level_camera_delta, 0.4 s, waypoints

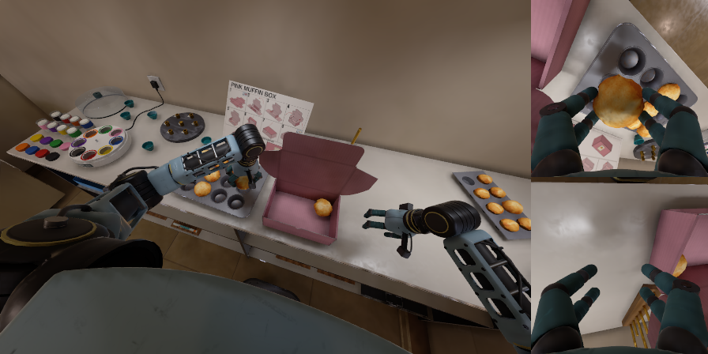R 368 567 203, -8 96 28, -94 -17 30, 58, tips 18 -37 131, 19 37 131, -19 37 131, -19 -37 131. L -84 539 369, -19 97 14, -94 -14 -30, 56, tips 18 36 131, 19 -36 131, -19 -36 131, -19 34 131. Base. Head 18 55. Camera 693, 0 82 57, 100 0 0

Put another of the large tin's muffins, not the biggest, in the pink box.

R500500500500500500501t500500500i500500500m500500500r500500500 L606502479499541507496t500499500i500502500m500501500r500498500 B500500500
